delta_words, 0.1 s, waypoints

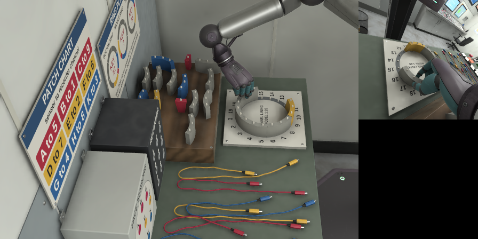R 144 1073 1166, 7 100 3, 70 -3 -72, 4, tips 16 33 124, 16 59 125, 7 46 63, -10 43 56, -22 42 51. Base. Camera 1064, -5 71 70, 100 7 0

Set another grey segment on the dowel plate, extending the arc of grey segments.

R down 9 tipaway 0 close 4t500511496i501490496m500499501r500500500l501500500 B500500500
